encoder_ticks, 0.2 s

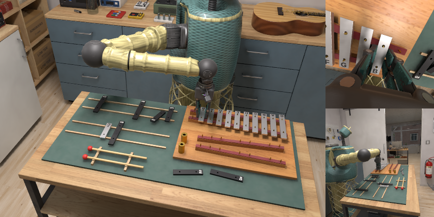R joints 105 42 83 130 100 85 -81, 531 -69 69, 0 0 -100, -22 -98 0, 23. Torso joints 505. Base. Camera 1680 -252 977, -79 0 -61, -1 100 1
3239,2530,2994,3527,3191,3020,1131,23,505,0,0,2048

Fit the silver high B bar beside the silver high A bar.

3236,2530,2993,3528,3188,3020,1132,14,506,0,0,2048
